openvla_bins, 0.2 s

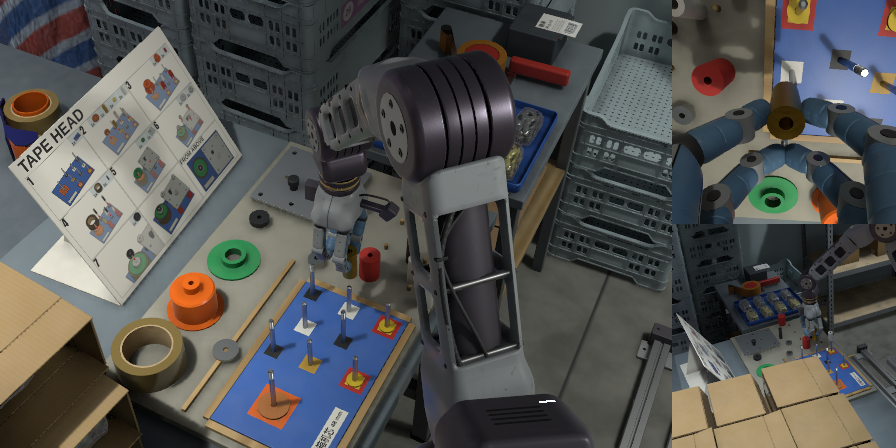R 6 43 1365, 0 68 73, -37 68 -63, 17, tips 18 -15 146, 18 19 146, -18 6 146, -18 -5 146. Base. Camera 1169, 0 -69 -72

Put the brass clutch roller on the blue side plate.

109 152 104 128 128 128 5 128 128 128 128 128 128 128 128 128 128 128 128 128 128 128
